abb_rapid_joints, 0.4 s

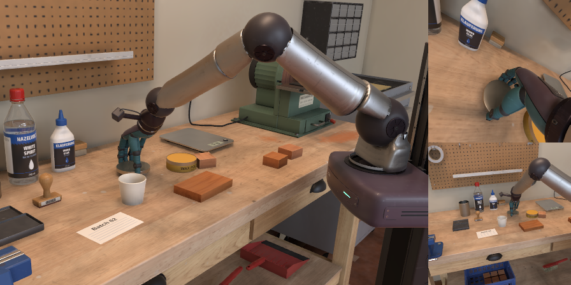R joints -9 59 -43 81 26 21 34, 654 -247 28, 8 3 -100, 48 -88 1, 88, tips 15 -6 125, 21 96 126, 4 99 125, -12 96 122, -28 94 108. Torso joints 702. Camera 565 968 490, -11 -95 -30, -99 10 5
MoveAbsJ [-8.9,58.7,-43.4,81.0,25.7,21.2,33.7], vmax, fine, tool0;
g_MoveTo 88.1;
Set_thumb [15.2,-5.6,124.8];
Set_index [20.9,95.9,125.5];
Set_middle [4.0,99.1,125.5];
Set_ring [-12.3,96.1,121.6];
Set_little [-27.6,93.6,107.6];
Set_torso [702.0];

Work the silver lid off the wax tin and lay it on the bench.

MoveAbsJ [-8.5,60.0,-42.6,81.1,26.1,19.8,33.9], vmax, fine, tool0;
g_MoveTo 73.3;
Set_thumb [13.2,5.4,126.8];
Set_index [20.5,89.0,126.5];
Set_middle [4.2,95.8,125.7];
Set_ring [-12.2,93.1,121.4];
Set_little [-27.7,93.5,107.8];
